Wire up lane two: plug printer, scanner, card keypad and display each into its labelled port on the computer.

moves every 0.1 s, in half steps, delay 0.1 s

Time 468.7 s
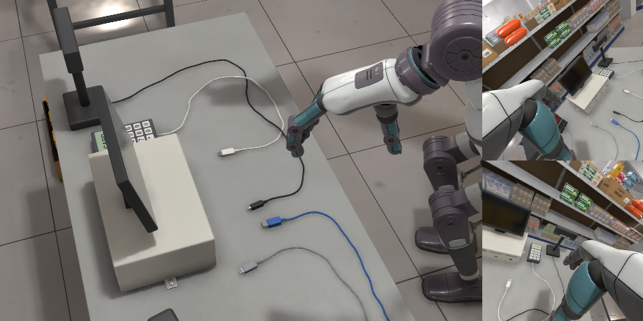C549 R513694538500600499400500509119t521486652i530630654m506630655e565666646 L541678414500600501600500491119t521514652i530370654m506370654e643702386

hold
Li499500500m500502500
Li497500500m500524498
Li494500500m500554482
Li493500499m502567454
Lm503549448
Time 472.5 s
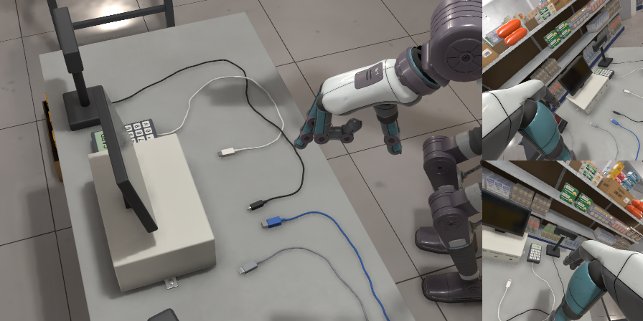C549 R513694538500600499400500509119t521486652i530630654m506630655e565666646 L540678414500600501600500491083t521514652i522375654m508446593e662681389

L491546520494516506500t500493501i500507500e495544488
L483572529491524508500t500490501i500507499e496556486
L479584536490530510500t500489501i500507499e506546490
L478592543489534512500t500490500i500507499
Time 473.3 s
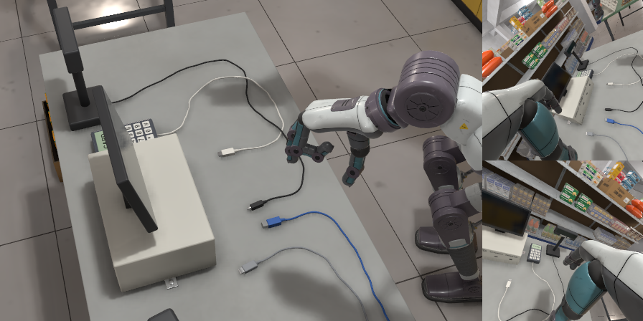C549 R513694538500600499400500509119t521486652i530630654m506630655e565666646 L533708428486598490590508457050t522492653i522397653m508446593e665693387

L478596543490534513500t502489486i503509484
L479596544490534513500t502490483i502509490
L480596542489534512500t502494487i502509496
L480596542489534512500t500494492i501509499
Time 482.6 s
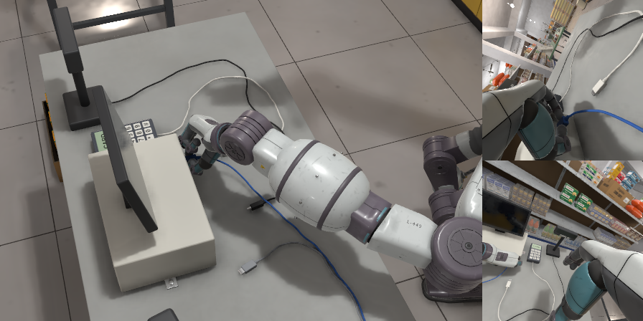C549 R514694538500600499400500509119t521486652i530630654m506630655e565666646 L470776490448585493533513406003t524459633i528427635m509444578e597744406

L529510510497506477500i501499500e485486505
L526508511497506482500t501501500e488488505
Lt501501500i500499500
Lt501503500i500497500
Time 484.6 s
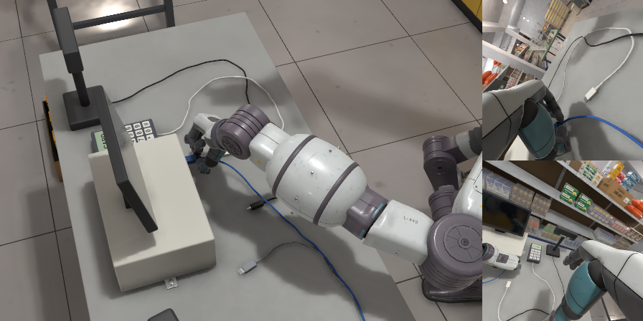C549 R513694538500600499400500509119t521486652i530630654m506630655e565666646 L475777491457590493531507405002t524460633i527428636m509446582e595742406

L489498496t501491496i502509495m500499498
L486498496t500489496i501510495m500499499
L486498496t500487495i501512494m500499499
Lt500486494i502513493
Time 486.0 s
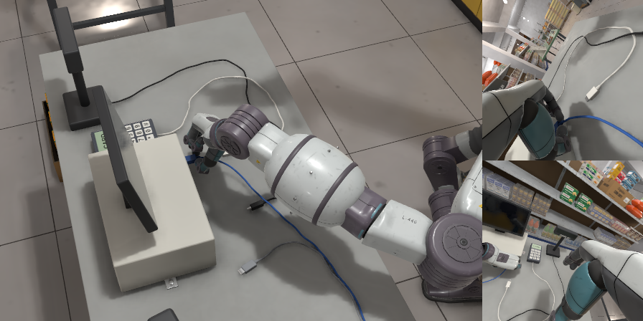C549 R513694538500600499400500509119t521486652i530630654m506630655e565666646 L474777491457590493531507405003t524460634i527428636m509444579e595742406

L500500500
Lt501502500i500498500
hold
Lt500505500i499495500m500500501
Lt499503500i499494500m500501506
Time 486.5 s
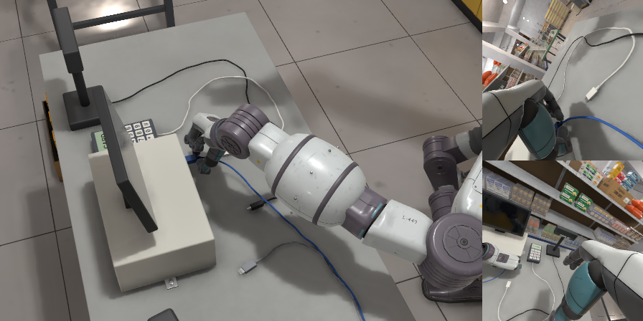C549 R513694538500600499400500509119t521486652i530630654m506630655e565666646 L474777491457590493531507405006t526462634i527426636m509444579e595742407

Lt499501500m500500507
Lt499499500i500498500m500500507
Li500500499m500500507
Li500500499m500501506
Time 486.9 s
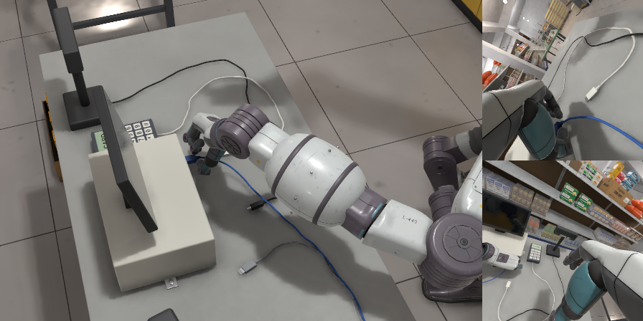C549 R513694538500600499400500509119t521486652i530630654m506630655e565666646 L474777491457590493531507405010t525464634i526421636m509444586e595742407

Lm500501505
hold
hold
L518486506
L534470506t500501500i500498500
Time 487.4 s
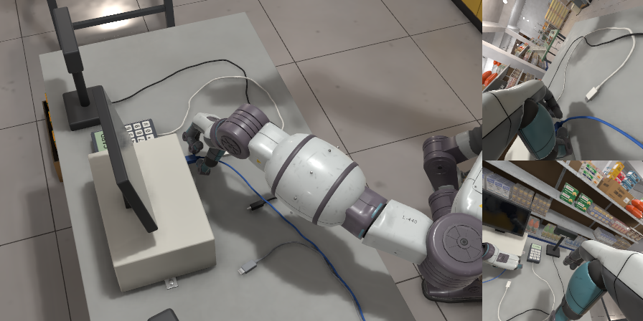C549 R513694538500600499400500509119t521486652i530630654m506630655e565666646 L474777491457590493531507405010t525463634i526421635m509446592e595742407

L546456488500496500500t500503500i500496500
L550456457498494499500
L549472424499492497500
L543492402501490498500
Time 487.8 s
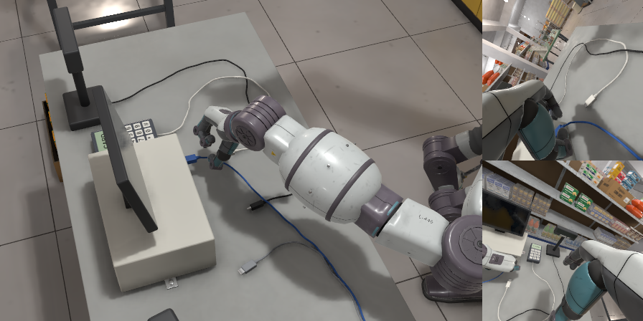C549 R513694538500600499400500509119t521486652i530630654m506630655e565666646 L483770488457590492533507406013t525466633i526417635m509446592e601738402

L540506391501488498500
L541506390500486500500
L540504391500486500500
L542504392501488498500
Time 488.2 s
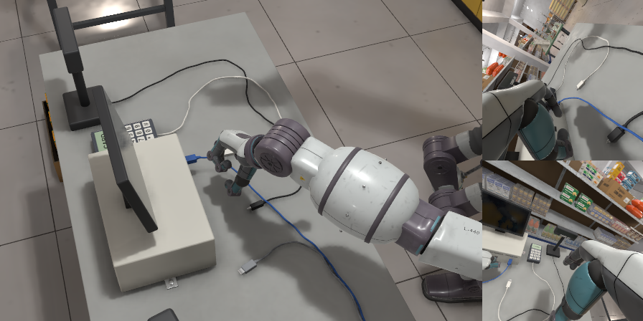C549 R513694538500600499400500509119t521486652i530630654m506630655e565666646 L491769467459590488541507409014t525466634i526417635m509446592e618730392

L540506391501488498500
L540506391500488500500
L538508395500486500500
L536512403500488500500
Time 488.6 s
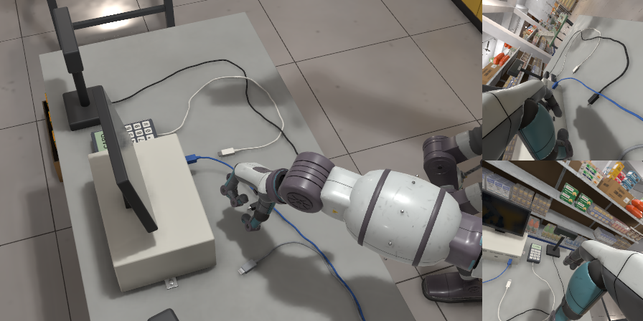C549 R513694538500600499400500509119t521486652i530630654m506630655e565666646 L500770445460590485548507413014t525466634i526417635m509446592e636719387

L527530425498492499500
L517546450498494499500
L509554477
L502546492
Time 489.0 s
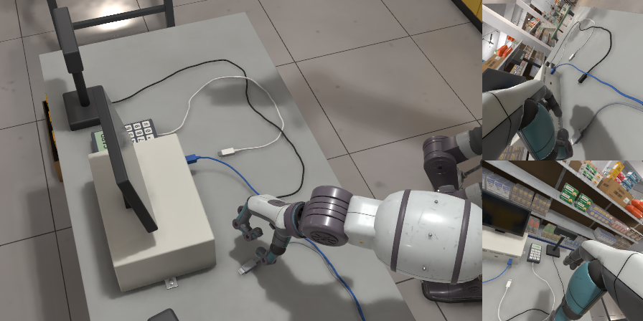C549 R514694538500600499400500509119t521486652i530630654m506630655e565666646 L506775429461590482554507416014t525466634i526417635m509446592e645710385

L500530500
hold
hold
hold
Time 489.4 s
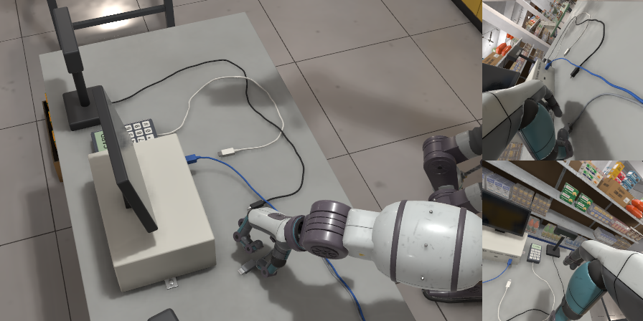C549 R513694538500600499400500509119t521486652i530630654m506630655e565666646 L506782428461590482555507417014t525466634i526417635m509446592e645711385

L499514502
L499530502
L500536500
L501526498
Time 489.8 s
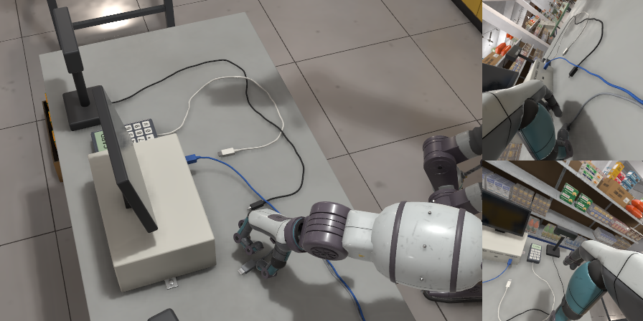C549 R513694538500600499400500509119t521486652i530630654m506630655e565666646 L506784428461590482555507416014t525466634i526417635m509446592e645712385

L501514498
hold
Lt501499501i500502500
Lt501496501i500505500
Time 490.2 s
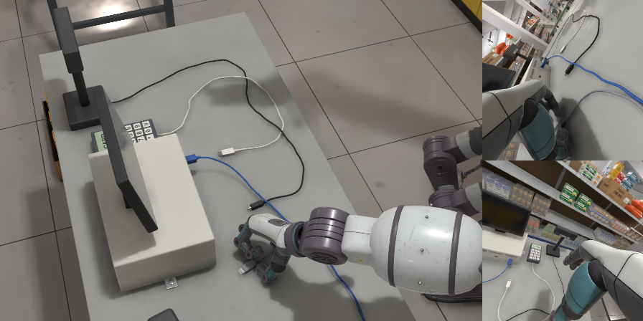C549 R514694538500600499400500509119t521486652i530630654m506630655e565666646 L506787428461590482555507417014t523465632i526417635m509446592e644712385

hold
Li501505501
Li501504501
Li501505500
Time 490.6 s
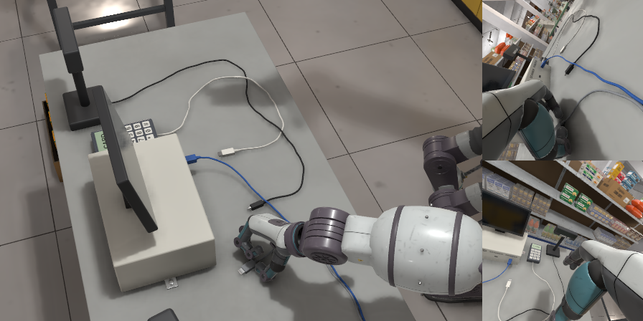C549 R514694538500600499400500509119t521486652i530630654m506630655e565666646 L506787428461590482555507417008t523462633i526421635m509446592e644712385

Lt500498500i500505500
Lt500497500i500505500
Li500504500
Lt501501500i500500501
